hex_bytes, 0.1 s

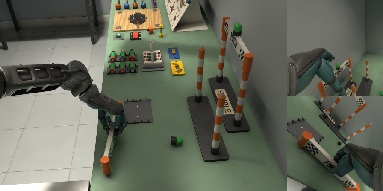R -133 703 739, -1 97 -26, 100 0 -4, 9, tips 15 34 124, 23 58 125, 6 57 125, -10 40 61. L 181 376 1005, 5 85 -53, -83 33 45, 96, tips 15 12 123, 21 -106 124, 4 -106 125, -13 -107 122. Camera 757, -3 61 79, 100 5 0

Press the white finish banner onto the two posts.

7EE8B77337FA8067E5FFF800800800800800800800800800800800800800800800800800800000800800800800800800800800800800800800
